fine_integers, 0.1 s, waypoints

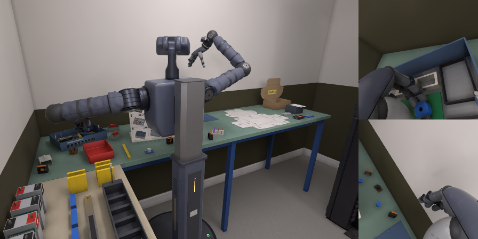R 358 -380 462, 0 0 -100, 91 42 0, 96, tips 15 -12 123, 21 106 124, 4 106 125, -13 107 122, -28 104 102. L 525 389 42, -1 0 -100, -81 -58 1, 20, tips 16 -29 124, 24 -63 126, 6 -63 125, -10 -40 66, -21 -39 59. Base. Camera -875 536 547, 81 -51 -31, -53 -85 1
35753,-37990,46215,16924,26461,-25,9600,1495,-1205,12306,2110,10565,12424,396,10633,12532,-1253,10669,12163,-2813,10436,10223,52517,38863,4233,27913,-14358,-112,1980,1586,-2852,12411,2397,-6326,12556,632,-6340,12496,-976,-4044,6572,-2146,-3924,5912,0,0,0

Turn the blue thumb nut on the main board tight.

35767,-37961,46233,16804,26527,66,9600,1492,-1200,12307,2113,10562,12425,393,10631,12533,-1256,10666,12164,-2815,10434,10224,52417,38746,4193,22406,-21936,-8,352,1716,-4957,11680,2205,-5202,12140,576,-5416,12068,-973,-4044,6110,-2040,-4025,5482,11,0,-12
